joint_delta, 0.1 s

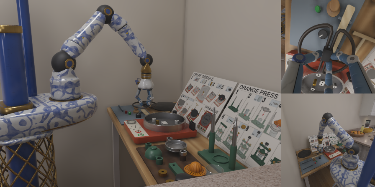R joints -8 40 -23 108 24 37 3, 500 -77 101, 0 0 -100, 85 -53 0, 21, tips 0 -24 147, 11 8 143, -13 11 144. Torso joints 576. Base. Camera -349 -1110 462, 60 77 -22, 79 -62 0

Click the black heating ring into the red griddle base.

R573498500491490509438485t500521490i495486494m508485493
